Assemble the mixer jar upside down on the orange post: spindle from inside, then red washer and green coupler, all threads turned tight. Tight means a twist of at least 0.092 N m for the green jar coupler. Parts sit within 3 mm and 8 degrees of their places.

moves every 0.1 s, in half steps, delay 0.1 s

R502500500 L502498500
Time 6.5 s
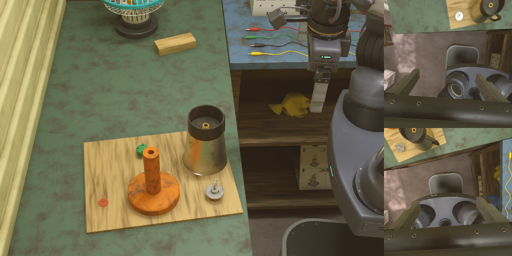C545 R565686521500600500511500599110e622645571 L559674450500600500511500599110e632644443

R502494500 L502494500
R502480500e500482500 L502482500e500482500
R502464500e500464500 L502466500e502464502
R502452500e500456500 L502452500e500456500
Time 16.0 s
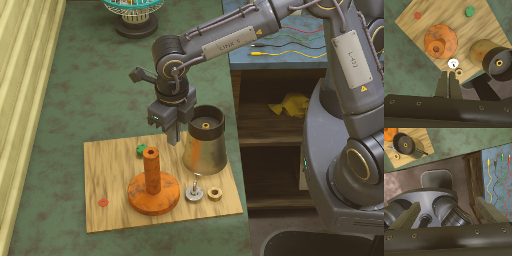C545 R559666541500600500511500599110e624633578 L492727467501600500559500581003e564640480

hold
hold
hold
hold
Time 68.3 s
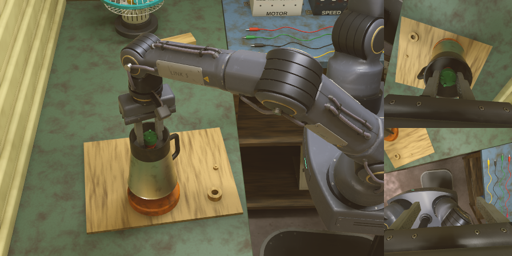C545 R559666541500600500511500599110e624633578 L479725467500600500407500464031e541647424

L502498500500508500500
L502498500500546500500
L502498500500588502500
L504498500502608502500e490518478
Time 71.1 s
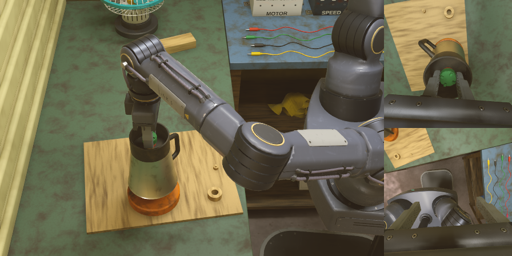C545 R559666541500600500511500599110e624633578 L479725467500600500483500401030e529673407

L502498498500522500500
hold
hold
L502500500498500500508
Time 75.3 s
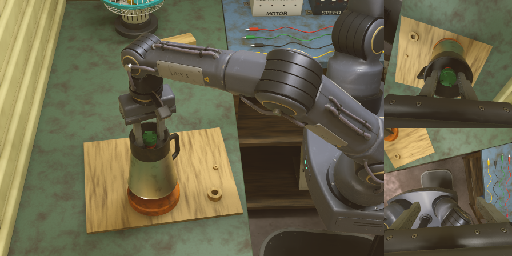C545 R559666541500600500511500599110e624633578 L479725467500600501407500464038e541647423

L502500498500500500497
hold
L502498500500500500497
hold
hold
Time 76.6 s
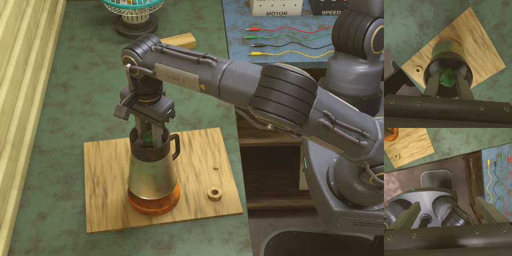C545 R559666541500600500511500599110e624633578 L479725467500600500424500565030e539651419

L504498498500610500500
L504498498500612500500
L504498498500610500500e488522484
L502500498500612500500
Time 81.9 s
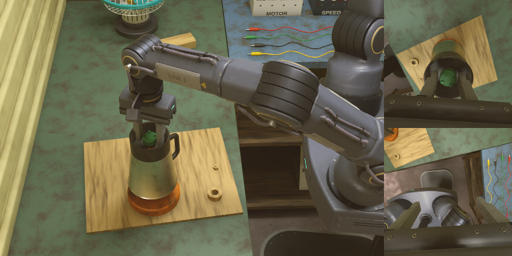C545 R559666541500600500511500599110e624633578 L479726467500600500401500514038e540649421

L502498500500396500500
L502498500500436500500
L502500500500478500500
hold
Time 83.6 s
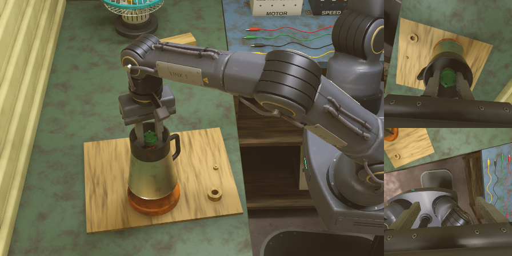C545 R559666541500600500511500599110e624633578 L479726467500600500402500479030e540648422

L504498500500606500500
L504498500500610500500
L504498500502610500500e488520478
L504498500502612500500
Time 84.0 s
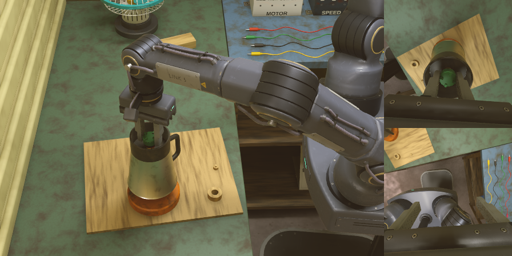C545 R559666541500600500511500599110e624633578 L479726467499600500412500548030e539650420

L504498498500610500500
L504498498500612500500e488522484
L504498498500610498500
L504498498500612500500
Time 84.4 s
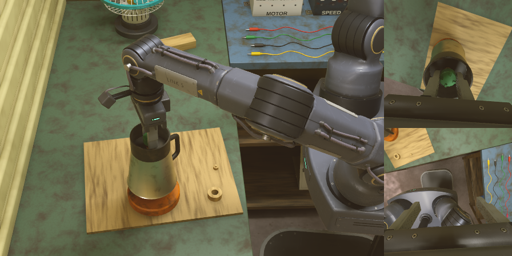C545 R559666541500600500511500599110e624633578 L479726467499600500476500597030e537654416

L504498498500612500500e488522484
L504498498500610500500
L502498498500610500500
L502500498500612500500e486526488
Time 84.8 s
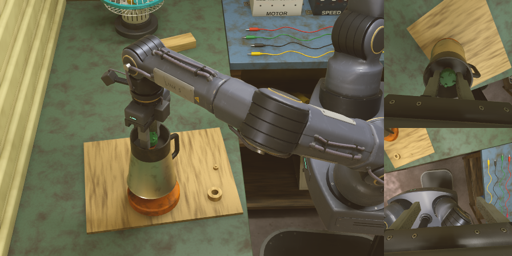C545 R559666541500600500511500599110e624633578 L479726467499600501564500577030e535659412

L502500498500612500500
L504498498500610500500
L504498498498612500500e488524490
L504500498498610500500
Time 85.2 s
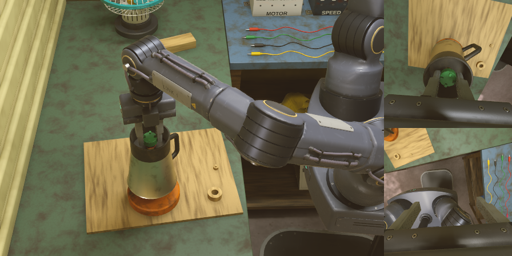C545 R559666541500600500511500599110e624633578 L479726467499600501599501514030e533663410

L502500498500612500500
L502500498500612498500e488526494
L502500498500610498500
L504500498500608500500e490524494
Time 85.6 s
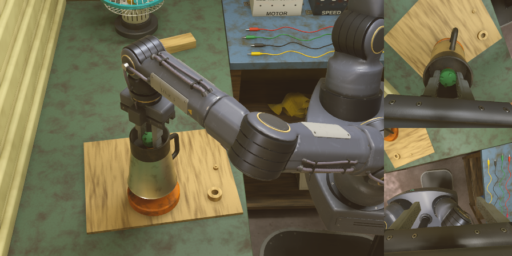C545 R560666541500600500511500599110e624633578 L479726467500600501576501435030e531668408

L504500498500610502500
L504498498498612500500e490524496
L502498498498610500500
L502498498500602500500
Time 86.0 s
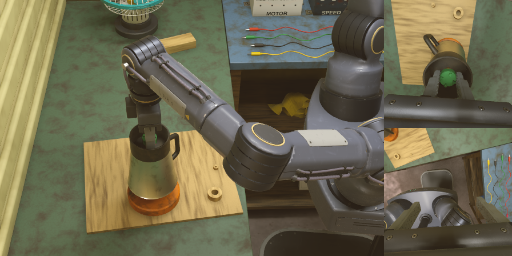C545 R559666541500600500511500599110e624633578 L479726467500600500503500400030e529673406

L502498498500562500500
L502498498498524500500
hold
hold
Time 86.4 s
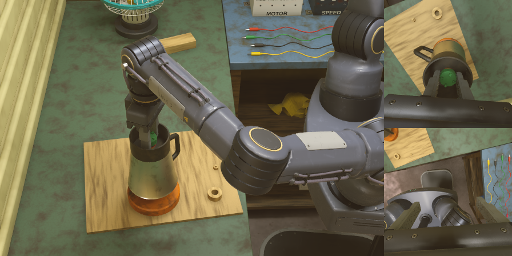C545 R560666541500600500511500599110e624633578 L479726467500600500464500407030e528675406

L502498498500498500508
hold
hold
hold
hold
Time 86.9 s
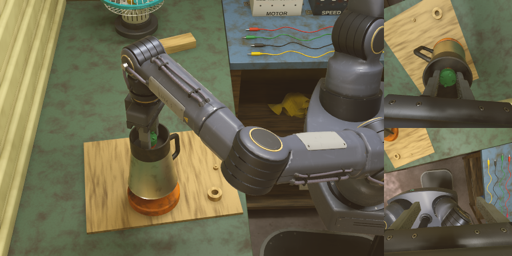C545 R559666541500600500511500599110e624633578 L479726467500600501465501406038e528675406

hold
L502498500500492500500
L502498500500454500500e500498502
L502500500500414500500
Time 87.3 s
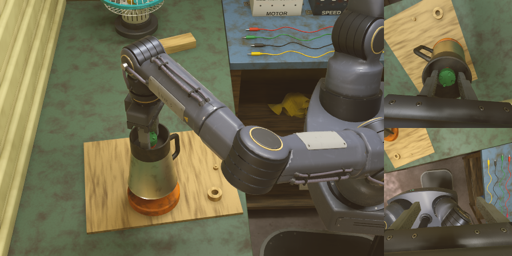C545 R559666541500600500511500599110e624633578 L479726467500600501472501404038e528675406

L502500500500394500500e504484506
L504498500500390500500
L504498498500388498500
L502498500500388498500e506482508
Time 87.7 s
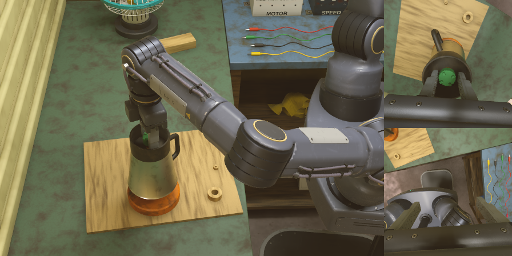C545 R559666541500600500511500599110e624633578 L479726467500600500548500412038e529671407

L502498500500390500500
L502498500500392500500e506482508
L504498500500392500500
L502498500500390500500
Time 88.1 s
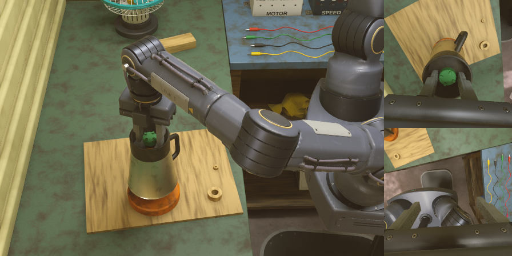C545 R560666541500600500511500599110e624633578 L479726467500600500597500477038e531667408

L502498500500390498500e506482510
L502498500500392498500
L502500500500390500500
L504498500500388500500e508482512
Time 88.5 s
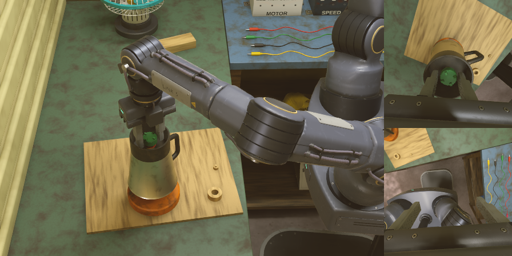C545 R559666541500600500511500599110e624633578 L479726467500600500582500557038e533662410

L504498500500390500500
L502500500500390500500
L502498500500392498500e506484514
L502498500500390498500
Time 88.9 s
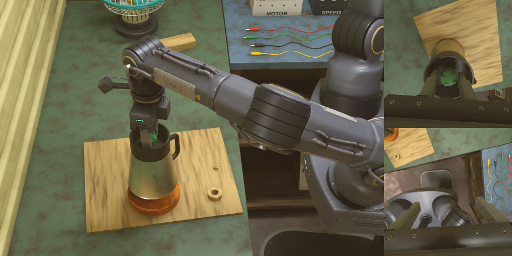C545 R560666541500600500511500599110e624633578 L479726467500600500513500599038e536657413

L502498500500388500500
L502498500500388500500e508482516
L502498500500388500500
L502498498500390500500
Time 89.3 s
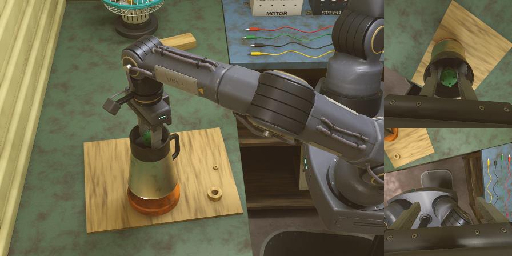C545 R560666541500600500511500599110e624633578 L479726467500600501435500576038e537653417

L502498500500392500500e506488516
L502500500500390500500
L502498500500388500500
L502498500500396500500
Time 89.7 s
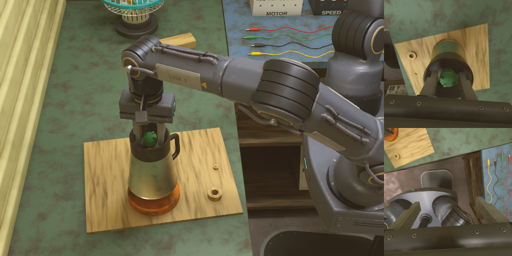C545 R559666541500600500511500599110e624633578 L479726467500600500400500502038e539650420

L502498500500438500500
L502498500500476500500
hold
L502500498500500500497
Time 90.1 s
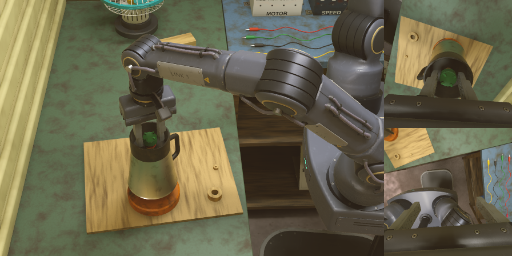C545 R559666541500600500511500599110e624633578 L479726467500600500407500464038e541647423

L502500498500502500496e496506494
hold
L502498500
L502498500500500500497
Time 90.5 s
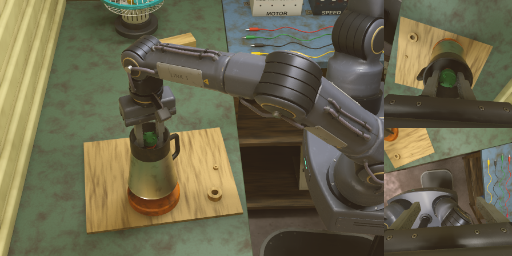C545 R559666541500600500511500599110e624633578 L479726467500600500406500465034e541648423

hold
L502498500500500500497
hold
L502498500500508500500
L502498500500546500496
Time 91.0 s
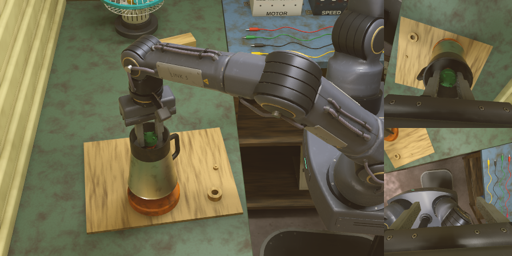C545 R559666541500600500511500599110e624633578 L479726467500600500406500466031e541648423

L502498500500586500508
L504498500500604500500e490516480
L504498500502608500500
L504500500502608500500
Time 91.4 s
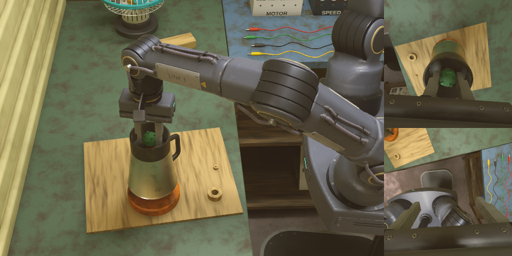C545 R559666541500600500511500599110e624633578 L479726467500600500404500527031e539650420

L504500500500612500500
L504500500500610500500e488522482
L504500498500610500500
L504500498500610500500
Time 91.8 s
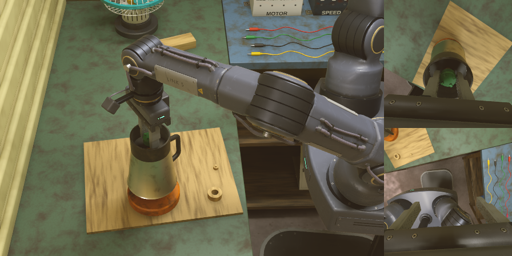C545 R559666541500600500511500599110e624633578 L479726467500600500454500589031e537653417

L504500498500612500508e488522484
L504500498500610500500
L502500496500612500500
L502500498500610500500e488524486
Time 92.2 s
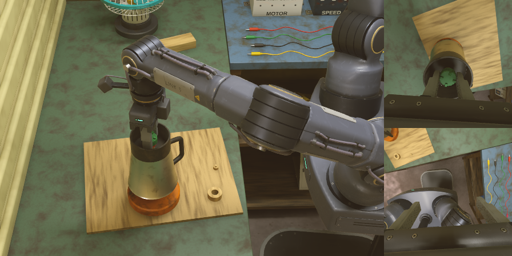C545 R560666541500600500511500599110e624633578 L479726467500600500544500590031e535658413

L502500498500610500500
L502500498500612502500
L502500498500600502500e490524488
L502500498500564500500
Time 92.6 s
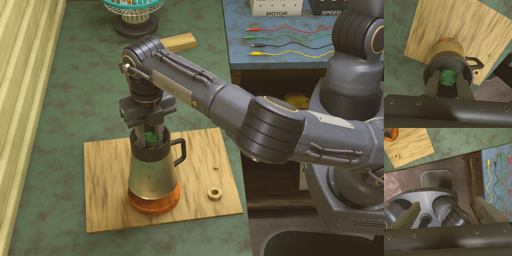C545 R559666541500600500511500599110e624633578 L479726467500600500592500539031e533661411

hold
hold
hold
L502498502500500500506
L502498502500504500500
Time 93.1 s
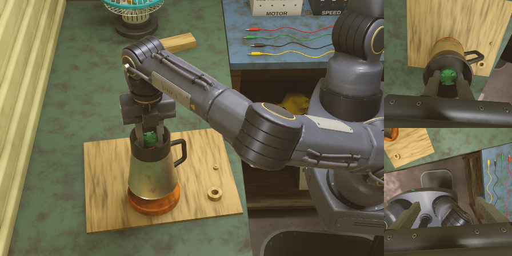C545 R560666541500600500511500599110e624633578 L479726466500600500598500521031e532664409

L502498500502522500500
L502498500502538500500
L502498500500530500500
hold
